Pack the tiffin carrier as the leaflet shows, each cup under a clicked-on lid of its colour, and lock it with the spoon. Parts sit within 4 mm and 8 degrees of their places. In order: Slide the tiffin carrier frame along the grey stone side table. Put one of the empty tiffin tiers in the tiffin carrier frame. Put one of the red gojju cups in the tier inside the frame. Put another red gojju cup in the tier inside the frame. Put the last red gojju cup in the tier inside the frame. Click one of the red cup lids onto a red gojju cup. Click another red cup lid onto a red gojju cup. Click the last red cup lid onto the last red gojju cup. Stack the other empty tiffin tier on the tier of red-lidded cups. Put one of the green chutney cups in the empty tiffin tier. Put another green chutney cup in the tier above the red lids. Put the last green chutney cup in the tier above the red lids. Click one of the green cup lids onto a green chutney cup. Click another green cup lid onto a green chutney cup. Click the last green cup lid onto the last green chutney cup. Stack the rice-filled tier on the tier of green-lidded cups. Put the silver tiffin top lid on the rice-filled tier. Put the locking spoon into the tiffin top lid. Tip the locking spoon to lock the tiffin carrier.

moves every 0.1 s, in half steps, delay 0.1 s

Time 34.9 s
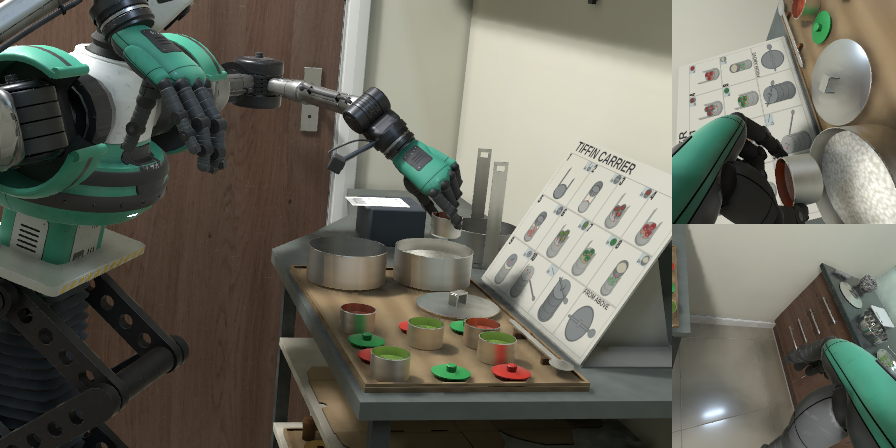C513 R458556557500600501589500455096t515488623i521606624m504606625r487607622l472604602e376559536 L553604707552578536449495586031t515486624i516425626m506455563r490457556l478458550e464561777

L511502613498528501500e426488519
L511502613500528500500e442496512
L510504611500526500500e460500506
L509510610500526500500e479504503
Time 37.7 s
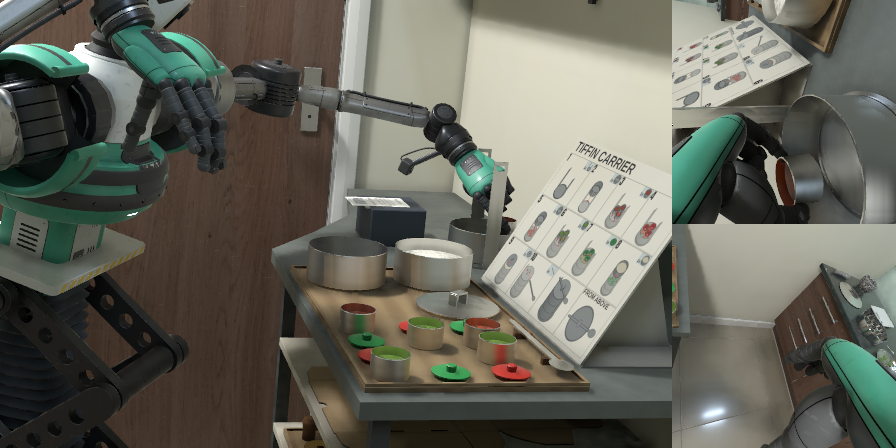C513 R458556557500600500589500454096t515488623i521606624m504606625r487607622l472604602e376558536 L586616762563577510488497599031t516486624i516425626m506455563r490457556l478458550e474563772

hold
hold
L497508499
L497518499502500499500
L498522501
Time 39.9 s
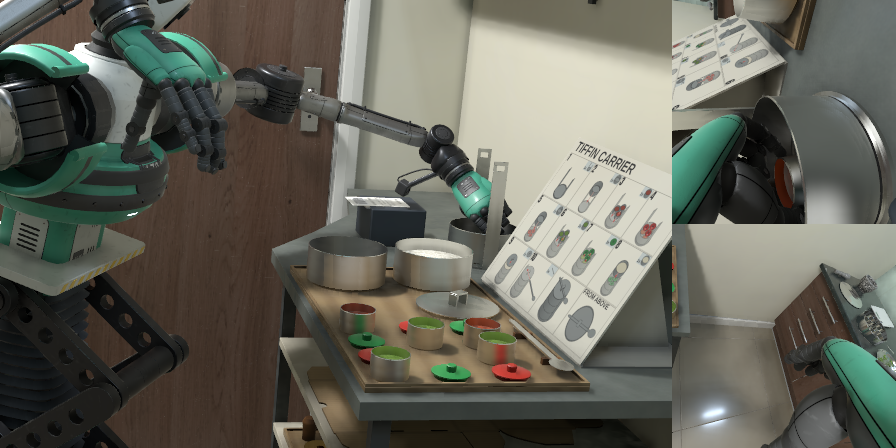C513 R458556557500600500589500455096t515488623i521606624m504606625r487607622l472604602e376558536 L586626762564577511488496599036t515488624i515419626m506457570r490460562l478460556e475565771

L500494500t500502500i500498500r500500502
L500474500m500500501r500500502
L500452500m500500501l500500502
L496438500r500501501
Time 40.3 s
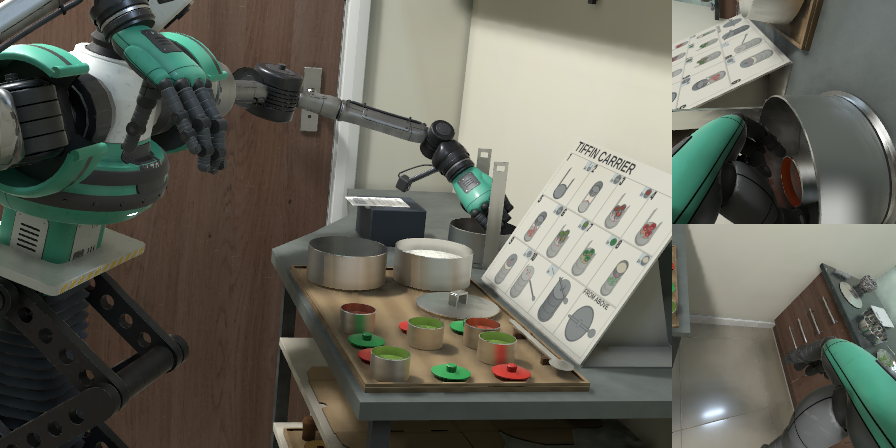C513 R458556557500600500589500455096t515488623i521606624m504606625r487607622l472604602e376558536 L586623762564576511488496599038t515490624i515417626m506457573r490459565l478460557e475565771

L486440499r500501501l501500501
L451458495
L420476492l501501501
L399486492e399490540
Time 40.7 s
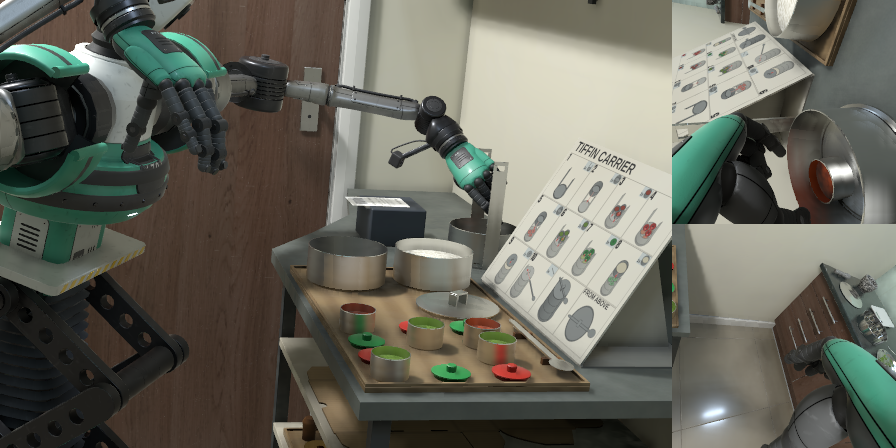C513 R459557557500600500589500455096t515488623i521606624m504606625r487607622l472604602e376558536 L579612762564576511488496599039t515490624i515417626m506457574r490460566l479460559e468562775

L394490483499500503500t500503500i500497500e400496531
L410488458500502509500t500504500i500495500
L430480432499506514500
L449482412500508521500
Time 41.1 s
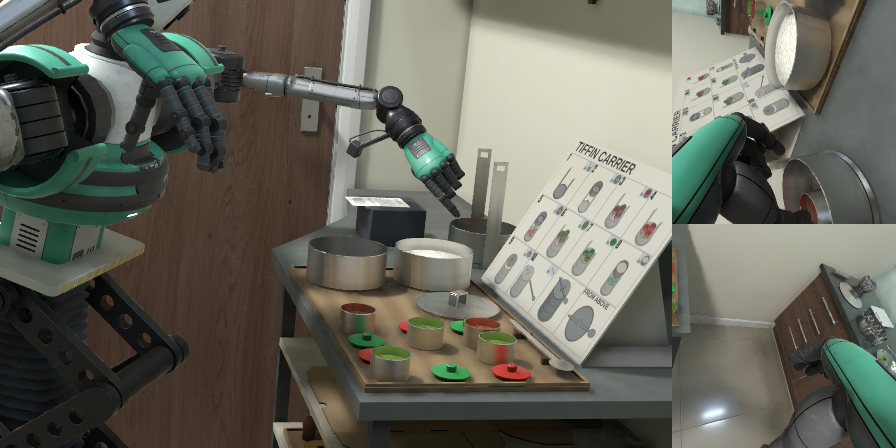C513 R458556558500600500589500454096t515488623i521606624m504606625r487607622l472604602e376559536 L559609755561578511489495599043t515493624i515413626m506457574r490460566l479461560e447560782

L463482401501506522500
L468490397500506525500
L468496397500508525500
L468500397500508525500
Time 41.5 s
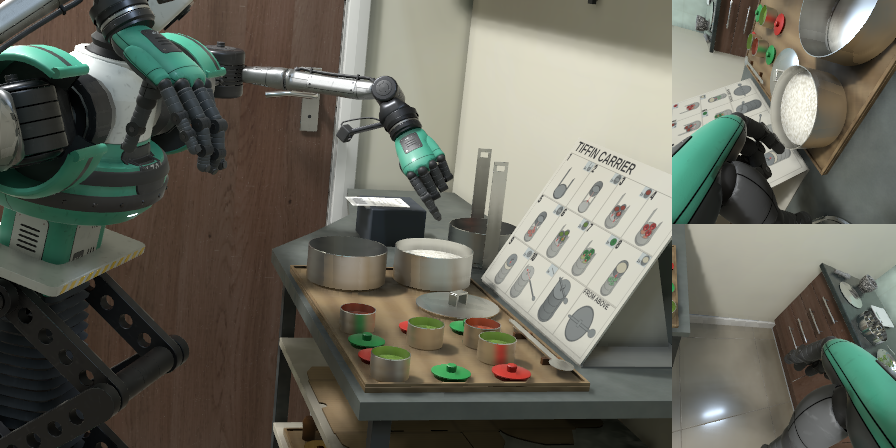C513 R458557557500600500589500454096t515488623i521606624m504606625r487607622l472604602e376559536 L549606734548587508495493600045t515494624i515412626m506457574r490460566l479461560e448559781

L469502396500508525500
L470504397500508525500
L470504397500508525500
L469502396500508525500
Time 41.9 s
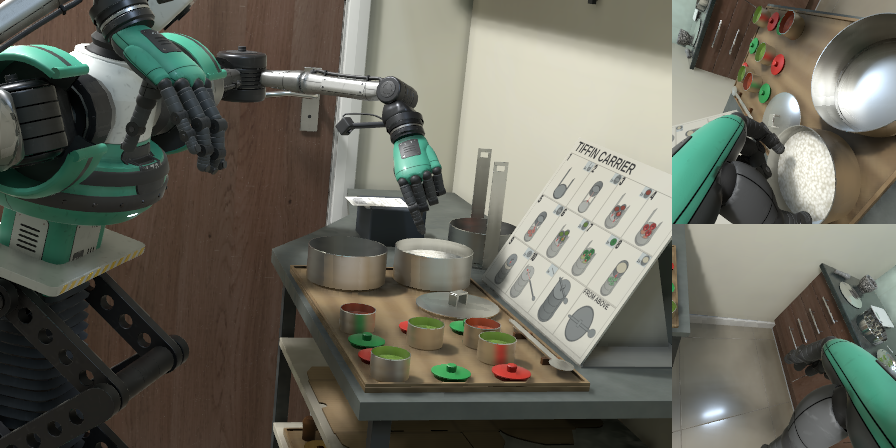C513 R458556557500600500589500455096t515488623i521606624m504606625r487607622l472604602e376559536 L542607712532595507502492600045t515494624i515412626m506457574r490460566l479461560e459559779

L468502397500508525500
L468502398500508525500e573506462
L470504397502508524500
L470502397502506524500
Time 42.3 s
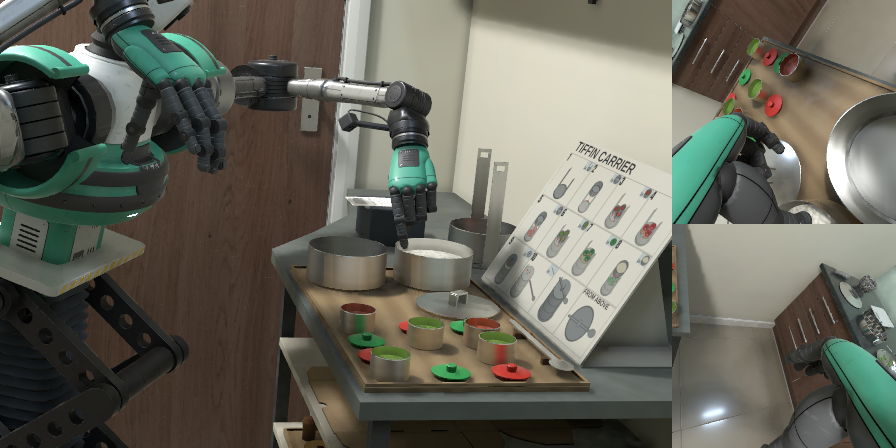C513 R458557557500600500589500454096t515488623i521606624m504606625r487607622l472604602e376559536 L534608689514599507509492599045t515494624i515412626m506457574r490460566l479461560e474562772

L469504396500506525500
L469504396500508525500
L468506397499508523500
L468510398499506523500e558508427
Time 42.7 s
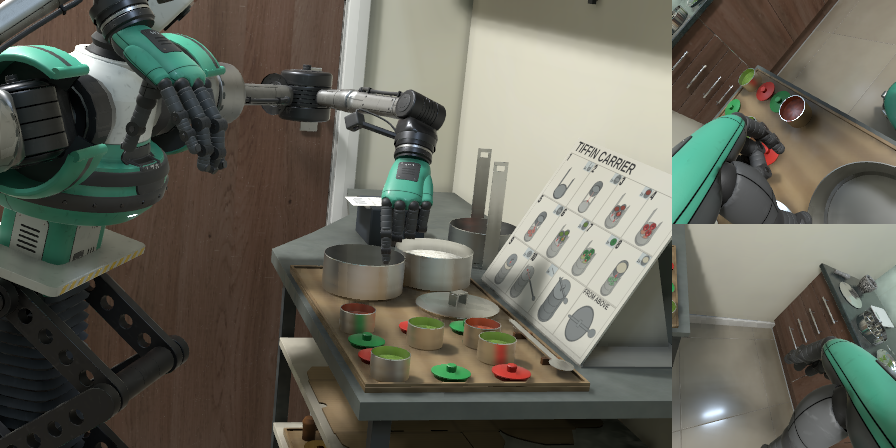C513 R458556557500600500589500454096t515488623i521606624m504606625r487607622l472604602e376559536 L527609667495600508516493598045t515494624i515412626m506457574r490460566l479461560e490564759

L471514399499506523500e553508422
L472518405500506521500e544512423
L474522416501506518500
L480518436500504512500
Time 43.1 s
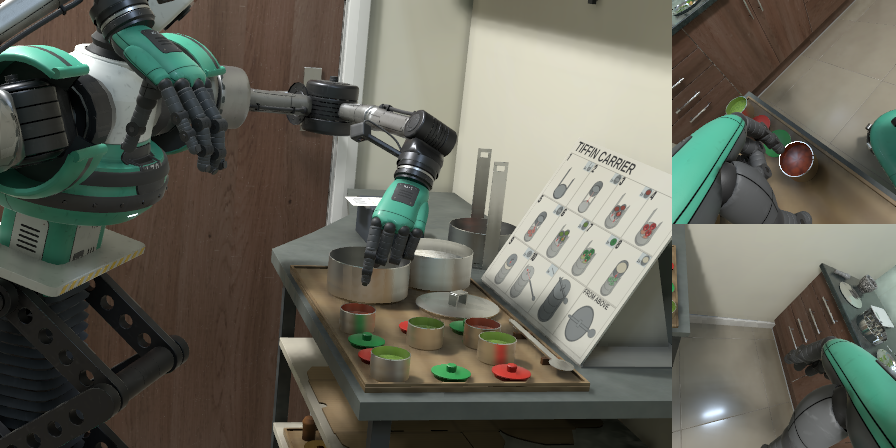C513 R458556557500600500589500454096t515488623i521606624m504606625r487607622l472604602e376559536 L520613646479597510522495598045t515494624i515412626m506457574r490460566l479461560e501566742

L486514458498502508500
L493506479
L497502495498500501500
L500500500500500500500
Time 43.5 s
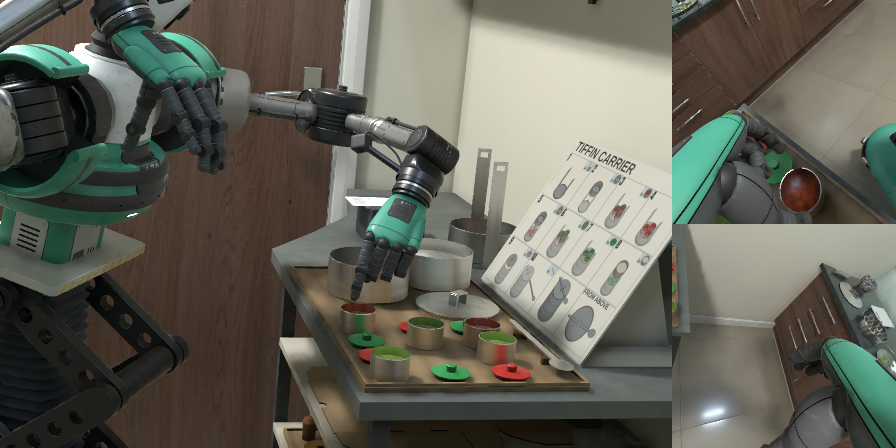C513 R458557557500600500589500455096t515488623i521606624m504606625r487607622l472604602e376558536 L517615638474596509523497597045t515494624i515412626m506457574r490460566l479461560e505569733

hold
L500502500
L499518503
L500536504
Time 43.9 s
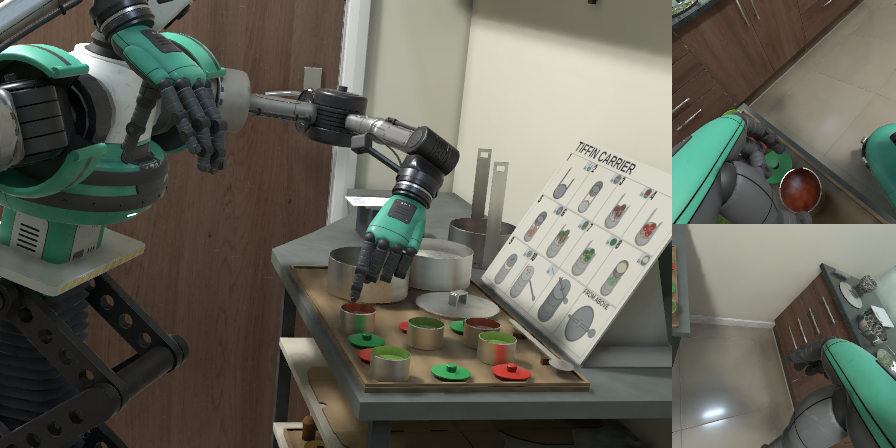C513 R458556557500600500589500455096t515488623i521606624m504606625r487607622l472604602e376558536 L517616638474596509523497597045t515494624i515412626m506457574r490460566l479461560e505569733

L500542504
L501536502t500497500i500501500
L500524500t500494500i500504500
L500514500
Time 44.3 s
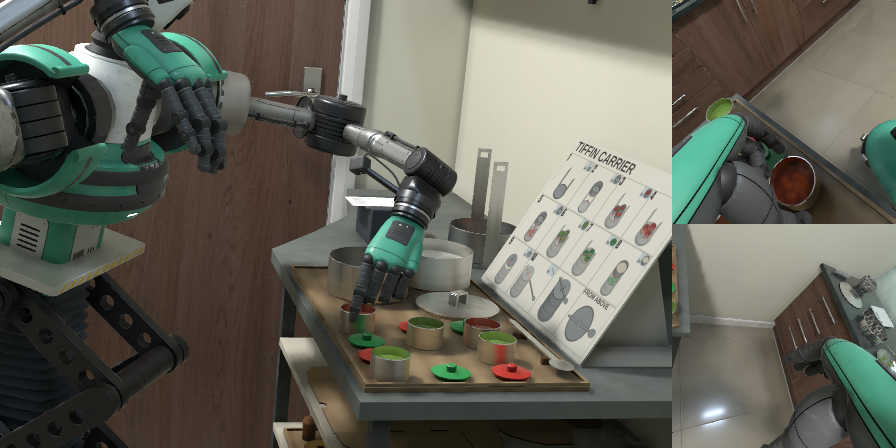C513 R458557557500600500589500454096t515488623i521606624m504606625r487607622l472604602e376558536 L517624638474596510523497597043t515493624i515412626m506457574r490460566l479461560e504572733

Lt500495500i500504500
L498502501t500496500i500504500
Li500504500
Lt500497500i500504500
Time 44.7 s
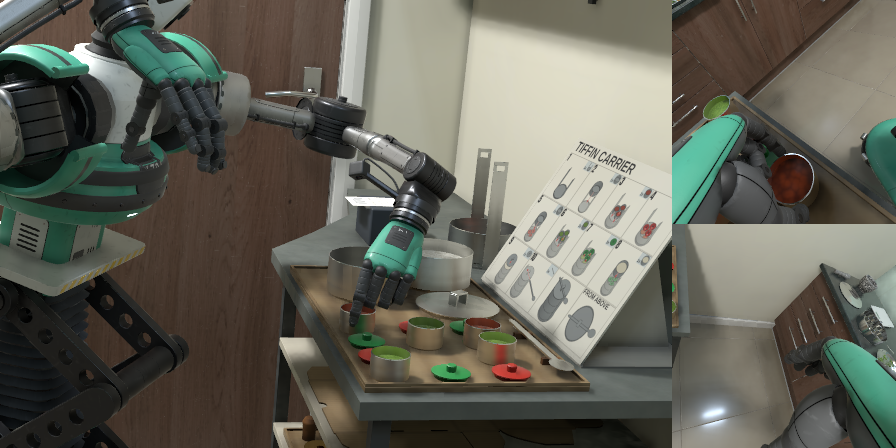C513 R458556557500600500589500454096t515488623i521606624m504606625r487607622l472604602e376558536 L517625638474596509523497597034t515487624i515418626m506457574r490460566l479461560e504573733

Lt500497500i500505500
Lt500496500i500505500
Lt500499500i500502500
Lt501493499i501507499m500500499r500499499l500500499
L500496500t501488498i501512498m500500497r500500497l500500497e502490499
L500476500t501486498i501514498l501500497
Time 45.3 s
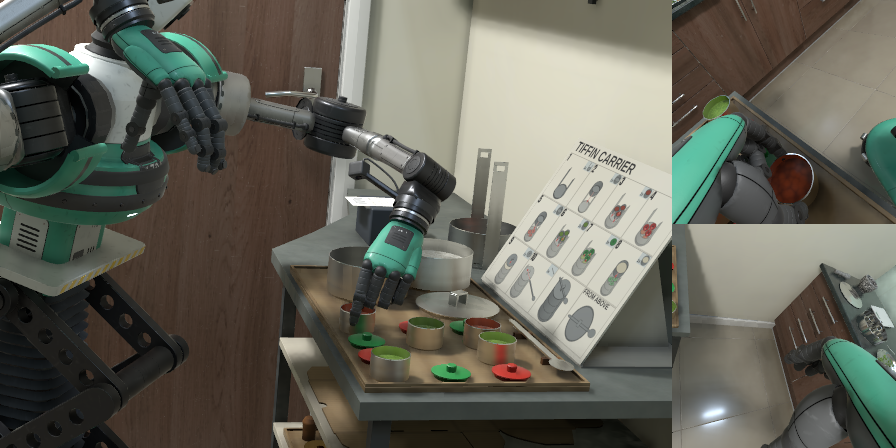C513 R458557557500600500589500455096t515488623i521606624m504606625r487607622l472604602e376558536 L517625638474596510523497597030t515485624i515422626m506457573r490460565l479461559e504573733

L501452502t501485498i501515498m500500497r500500497
L504438511500496500500t501485498m500500497r500500497l501499497
L507436526500492500500m500500497
L514436550500484500500m500500497r500500497l500500498
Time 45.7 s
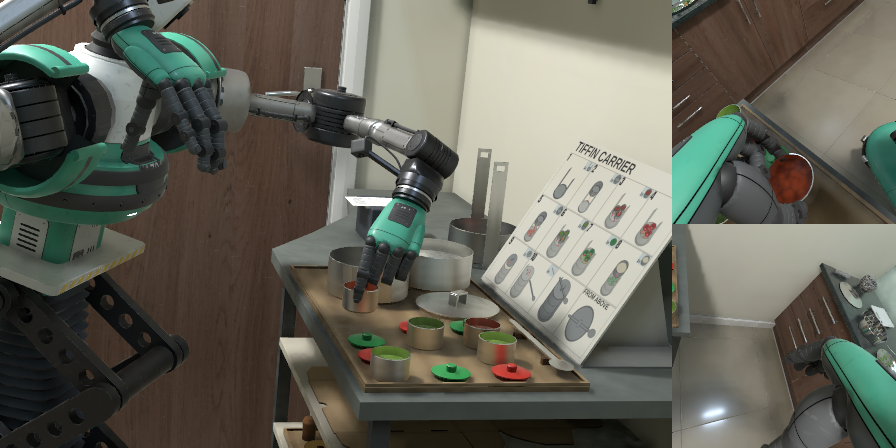C513 R458557557500600501589500455096t515488623i521606624m504606625r487607622l472604602e376558536 L518615640474596509521497598030t515484624i515422625m506457569r490460562l479460555e504569735

L520442573501476502500m500500497r500500497l500500498
L526452591500470500500e458474581
L528464599500468500500m500500497r500499498l500499498e448478584
L529478601501468502500e443488578
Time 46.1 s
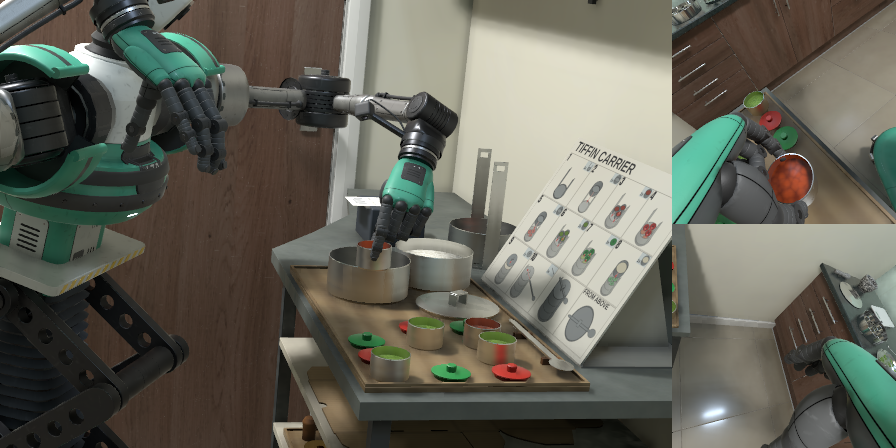C513 R458557557500600501589500455096t515488623i521606624m504606625r487607622l472604602e376559536 L523604656473596504503497600030t515484624i515422625m506456566r490460559l479460553e498564748

L530492603501468502500e437494572
L530500603500466500500t500485498m500499498r499499499l500499499e437494563
L530500603500466500500
L530500603501468502500
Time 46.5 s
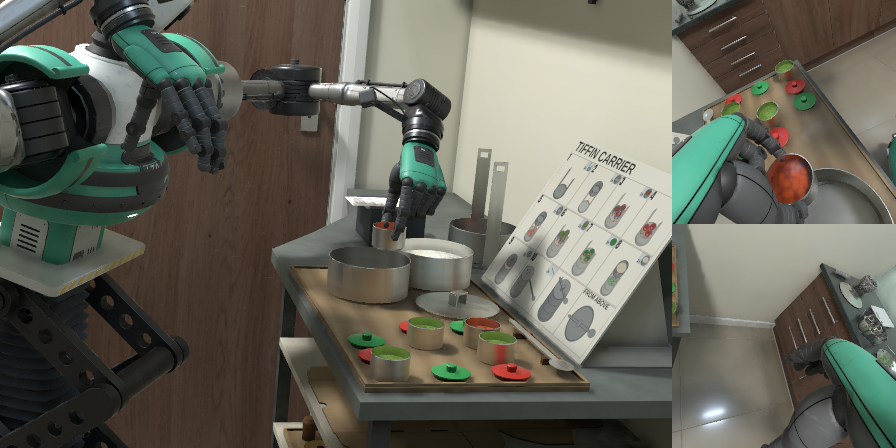C513 R458556557500600501589500455096t515488623i521606624m504606625r487607622l472604602e376559536 L529602678473596496477497597030t515484624i515422625m506456563r490459557l478459552e484562764

L530502603501468502500m500499500r500499499
L530502603500468500500
L530500603500466500500
L530500603502466499500
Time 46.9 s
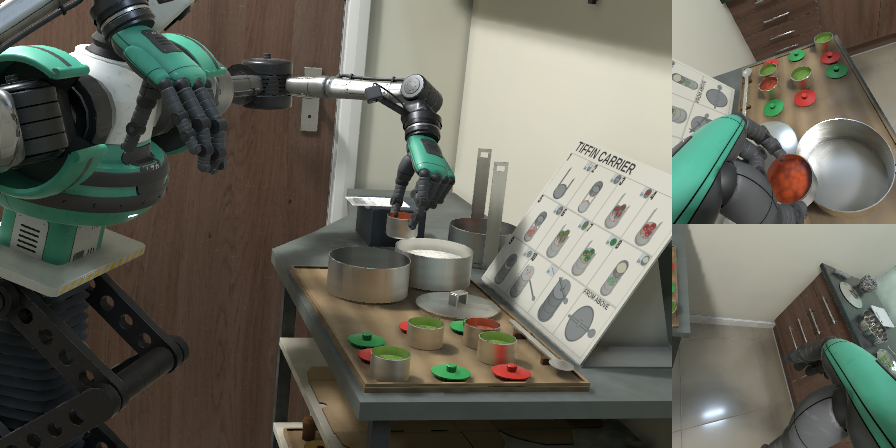C513 R458556557500600501589500455096t515488623i521606624m504606625r487607622l472604602e376559536 L536603700474596489454497589030t514484624i515422625m506455563r490458556l478459551e471561774

L528502603502468499500
L528502603500468500500
L530500603500466500500
L530502603500466500500
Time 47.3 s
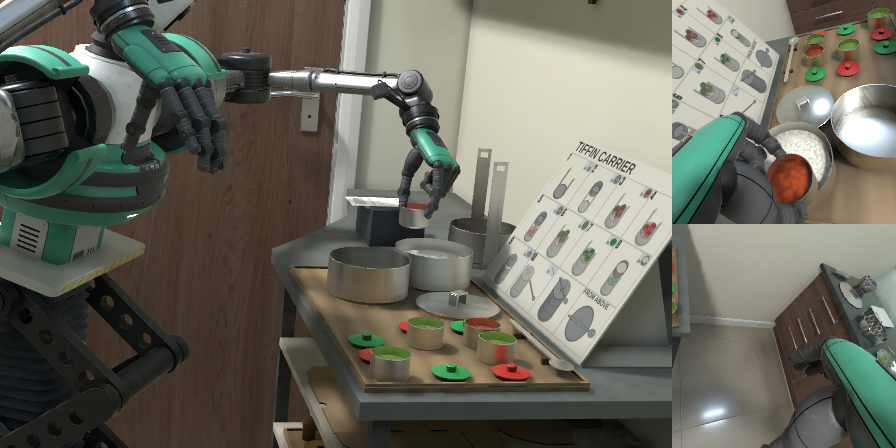C513 R458556557500600500589500455096t515488623i521606624m504606625r487607622l472604602e376559536 L542603722477596483433497575030t514484624i515422625m506455563r490458556l478459551e461560778

L530504603500468500500
L530506603503468501500
L529510601503470501500
L527512593500472500500
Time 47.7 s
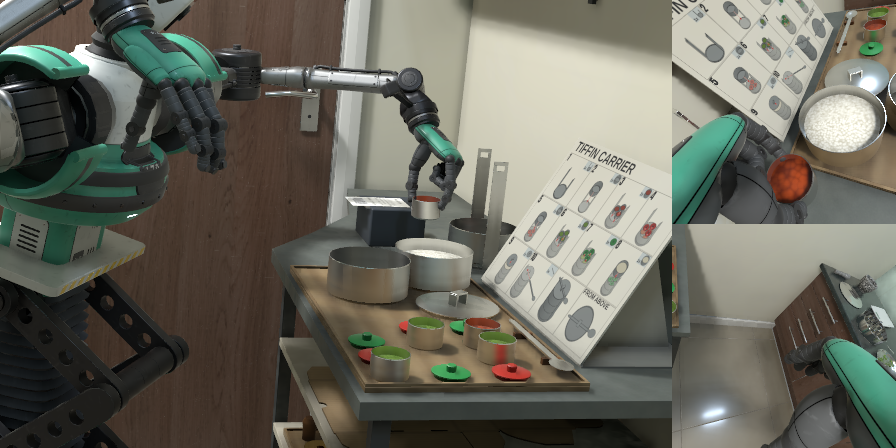C513 R458556557500600500589500455096t515488623i521606624m504606625r487607622l472604602e376559536 L549604745482596479417497556030t514484624i515422625m506455563r490458556l478459551e456559780

L523514581500474500500
L516512562502480499500
L513508543502488499500
L507504521502494499500
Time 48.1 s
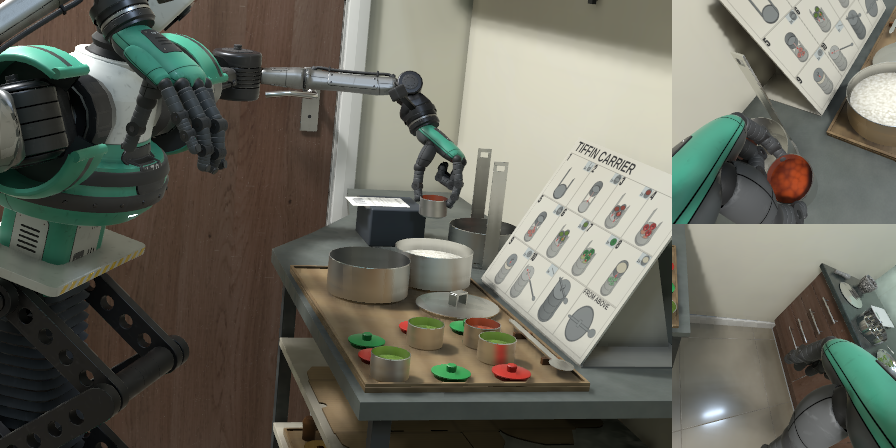C513 R458556558500600500589500455096t515488623i521606624m504606625r487607622l472604602e376559536 L554607760485596476409497541030t514484624i515422625m506455563r490458556l478459551e456559780

L501502506
hold
L500498500
L503498498
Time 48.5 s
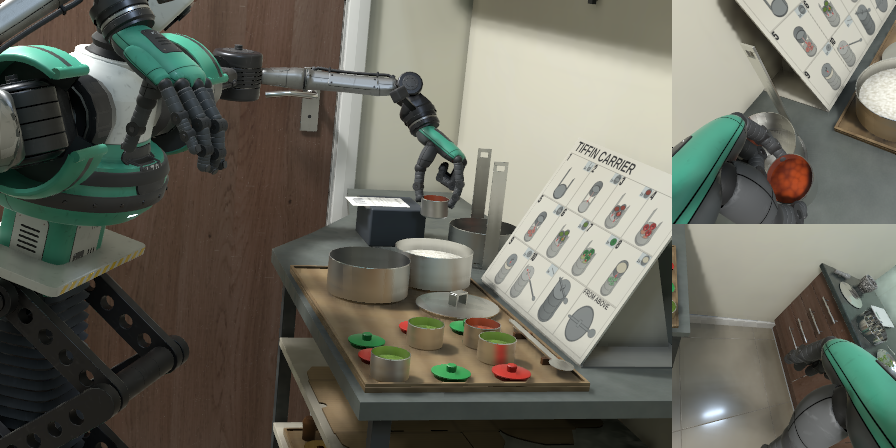C513 R458556557500600500589500454096t515488623i521606624m504606625r487607622l472604602e376559536 L555608762486596476408497540030t514484624i515422625m506455563r490458556l478459551e456559780

L521498493
L540498489499500498500
L549498484
L549498484
